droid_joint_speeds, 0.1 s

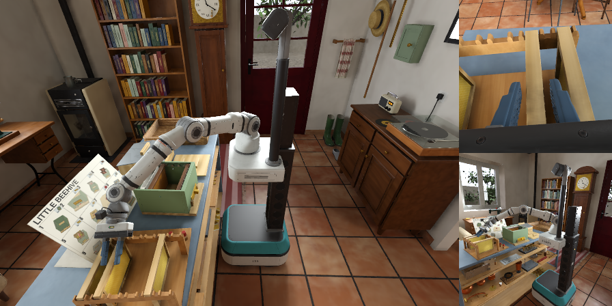R joints -47 68 49 66 40 89, 542 721 964, -6 81 -58, 100 7 0, 33. Torso joints 545. Base. Camera 105 1107 1647, 5 -83 -55, -100 -3 -4

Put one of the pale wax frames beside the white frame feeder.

[0.00, -0.01, 0.01, -0.02, 0.01, 0.03, 1.00, 0.000, 0.000, 0.000, 0.00]
